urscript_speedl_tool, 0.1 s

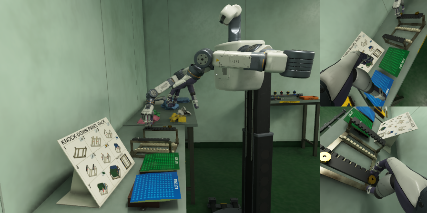R -87 381 1568, 0 100 1, -31 1 -95, 34, tips 15 22 124, 23 71 126, 7 71 125, -10 40 66, -22 39 60. L 97 161 995, 0 100 0, 81 0 -59, 96, tips 15 12 123, 21 -106 124, 4 -106 125, -13 -107 122, -28 -104 102. Base. Camera 1336, -1 16 99, 100 5 0

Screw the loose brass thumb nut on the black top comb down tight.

speedl(in_tool([-0.001, -0.005, 0.006, 0.02, -0.06, -2.06]), a=5) # right
rq_move(165) # right
set_thumb([0.000, 0.000, 0.000]) # right
set_index([0.000, 0.000, 0.000]) # right
set_middle([0.000, 0.000, 0.000]) # right
set_ring([0.000, 0.000, 0.000]) # right
set_little([0.000, 0.000, 0.000]) # right
speedl(in_tool([0.000, 0.000, 0.000, 0.00, 0.00, 0.00]), a=5) # left
rq_move(0) # left
set_thumb([0.000, 0.000, 0.000]) # left
set_index([0.000, 0.000, 0.000]) # left
set_middle([0.000, 0.000, 0.000]) # left
set_ring([0.000, 0.000, 0.000]) # left
set_little([0.000, 0.000, 0.000]) # left
set_base([0.000, 0.000, 0.00])
